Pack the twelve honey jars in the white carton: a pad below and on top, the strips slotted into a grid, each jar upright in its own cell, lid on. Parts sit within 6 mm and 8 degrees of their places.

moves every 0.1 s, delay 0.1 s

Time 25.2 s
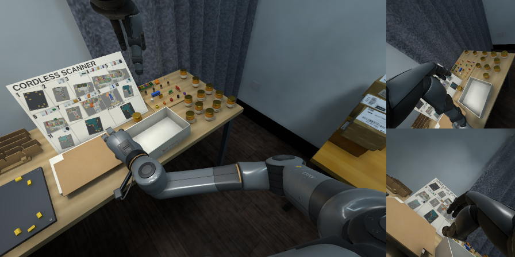C548 R431619338452568556451427548033t517522624i526571624m506572625r487540567e558603303 L468545349500600500523500403096t517513622i529394623m506393625r482393621e400526282

R463521475494503498500e458510486
R466522478495503498500e460508484
R470521480495503498500e464505484
R478515485496502498500
R487510491498501499500
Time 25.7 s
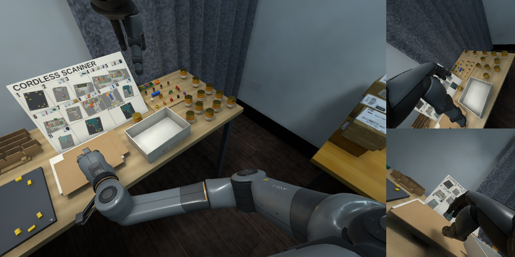C548 R412631326459576550451435558033t517522624i526571624m506572625r487540567e533608294 L468546349501600500523500403096t517513622i529394623m506393625r482393621e400526282

R495505496
hold
hold
hold
R501504499
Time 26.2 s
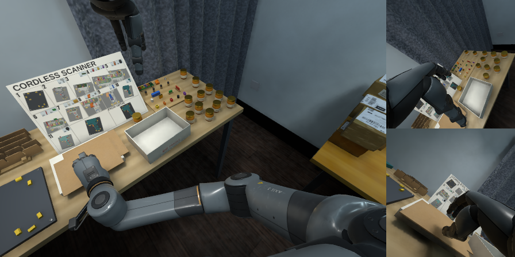C548 R410633324459576550451435559033t517522624i526571624m506572625r487540567e532608293 L468546349501600500523500403096t517513622i529394623m506393625r482393621e399526282

R503509497
R505514496
R506516495
R504516497
R501514499
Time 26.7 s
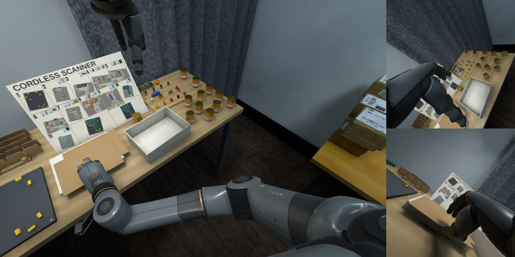C548 R412640323459576550452435559033t517522624i526572624m506572625r487540567e533610291 L468546349501600500523500403096t517513622i529394623m506393625r482393621e399526282

R499511500
R500507500
R500504500
hold
hold
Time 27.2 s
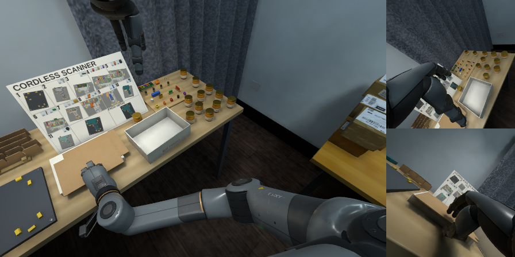C548 R412643323459576550452435559033t517522624i526572624m506572625r487540567e533610291 L468546349501600500523500403096t517513622i529394623m506393625r482393621e400526282

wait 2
R499500502
R497500504
R495500506
R494500507
R494500507
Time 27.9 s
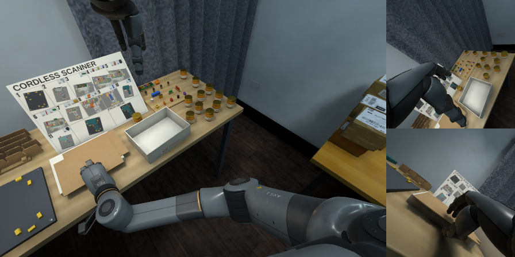C548 R410644325459576550451435559033t517522624i526572624m506572625r487540567e531610291 L468546349500600500523500403096t517513622i529394623m506393625r482393621e400526282

R495500507
R496499506e495496504
R497500504
R498500502
hold
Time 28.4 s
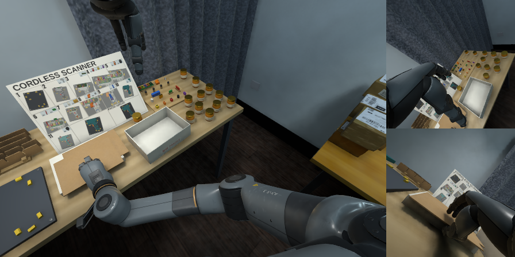C548 R408644328459576550451435559033t517522624i526572624m506572625r487540567e528608292 L468546349501600500523500403096t517513622i529394623m506393625r482393621e400526282

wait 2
R501499500t500506500i500496500m500495500
hold
R500499500t500506500i500496500m500495500
Rt500504500i500496500m500495500
Rt500504500i500496500m500495500
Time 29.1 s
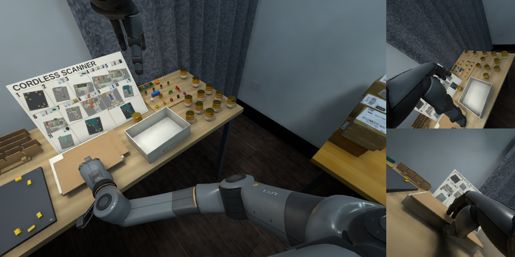C548 R408643328459576550451435559024t517527624i525568624m506567625r487540567e528608292 L468546349501600500523500403096t517513622i529394623m506393625r482393621e400526282

Rt500504500i500496500m500495500
Rt500499500i500495500m500500499
R500499500i500495500m500500499
R500496500t500503499i500500499m500497499
R500492501501501501500t501510498i500499499m500495499r500500499
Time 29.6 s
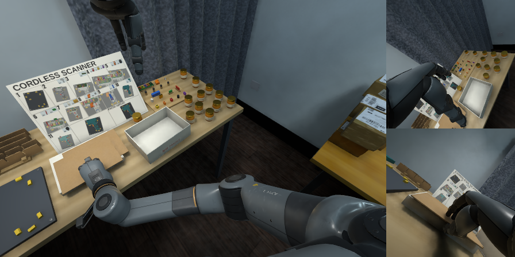C548 R408643328459576550452435559020t516527624i525562625m506565625r487540567e528608292 L468546349501600500523500403096t517513622i529394623m506393625r482393621e400526282

R499489501502501502500t502516496i500496499m500493498r500500497
R499486501503500503500t502516495i499493498m500492497
R498484502504499503500t501512497m500492497r500500497
R498483503505500504500t500507498i499493498m500492497r500500497
R497479504505500504500r500500497
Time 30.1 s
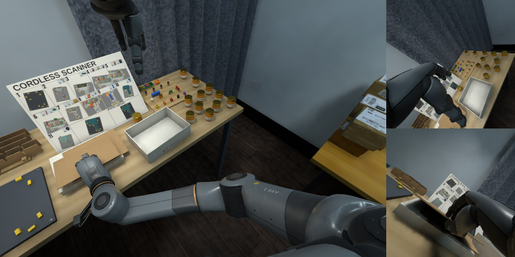C548 R407636329456572554454431556005t518539621i525560624m506560624r487540564e529607293 L468545349501600500523500403096t517513622i529394623m506393625r482393621e400526282

R496475505504500503500t500506498i500494498r500500497e498493508
R495471506503500503500m500495498r500500497
R495470506503500502500t500506498
R496476505502500501500m500496499r500501498
R497485503501500501500i500495499r500501498
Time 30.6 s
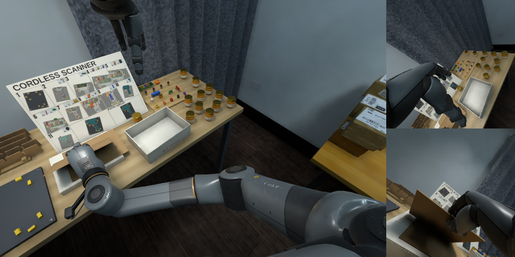C548 R405622332452565559459424550000t517540621i524557623m506556622r487540559e528604296 L468546349501600500523500403096t517513622i529394623m506393625r482393621e400526282

R499493501
Rt501505499m500496498r500501499
Rt501506499i500495498
R500500500m500495498r500501499
R501499501i500494498r500501499
